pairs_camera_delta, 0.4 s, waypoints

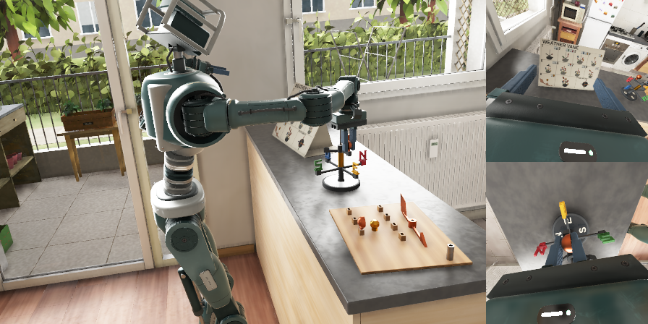R 358 -51 1412, 9 94 33, -94 19 -28, 17. L -82 -413 1902, 97 14 22, 16 32 -93, 110. Base. Camera 612, -9 -94 -33

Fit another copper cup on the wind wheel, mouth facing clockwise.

R: position x=+0 y=+0 z=+0 grip=+14
